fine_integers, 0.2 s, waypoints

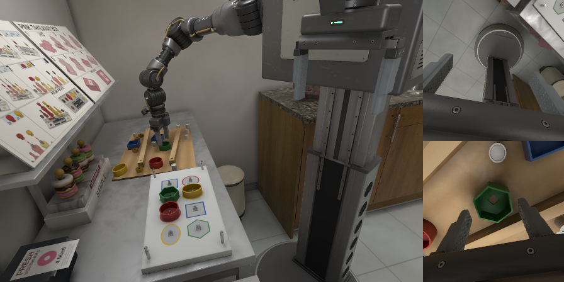R 296 -634 59, 0 0 -100, -79 -61 0, 67. L 321 138 396, 0 0 -100, 0 -100 0, 110. Base. Camera 681 302 506, -52 -73 -44, -79 61 -8
29636,-63411,5934,28173,-13858,34,6678,32101,13770,39603,-31405,-10,5,11000,0,0,0

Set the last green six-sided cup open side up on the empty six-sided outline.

29650,-63331,4320,28168,-13863,26,6678,32137,13770,39592,-31407,-10,9,11000,-4,-1,-5
